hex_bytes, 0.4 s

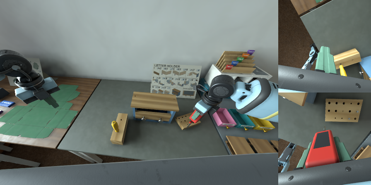R 314 440 270, -1 100 0, 84 0 54, 42. L -395 347 270, 0 100 -1, 69 0 73, 0. Base. Head -3 45. Camera 1424, 0 70 71, 100 0 0

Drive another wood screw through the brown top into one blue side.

803C4D8587F57FA695B55800800800800800800FFF800800800800800
